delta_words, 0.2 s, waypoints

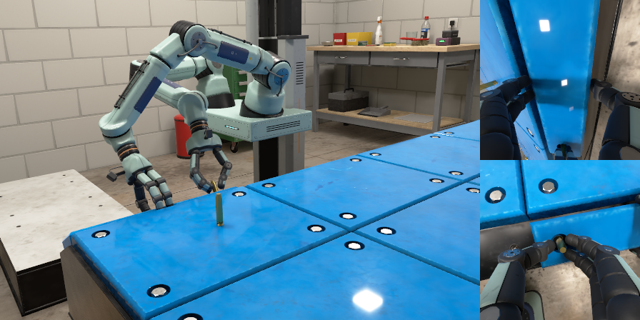R -93 440 1266, 24 81 -53, -93 4 -37, 16, tips 0 -20 177, 15 19 179, -15 19 178. L -250 470 1134, 45 78 -44, -46 62 64, 103, tips 0 63 176, 15 -63 178, -15 -61 178. Camera 483, -1 28 96, 100 3 0

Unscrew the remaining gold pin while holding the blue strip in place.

R up 1 near 1 tipaway 5 cw 17 tipright 11 close 1t500500499i500501500m500501501 L right 2 near 3 tipaway 0 close 16t500490500i500504500m500505500
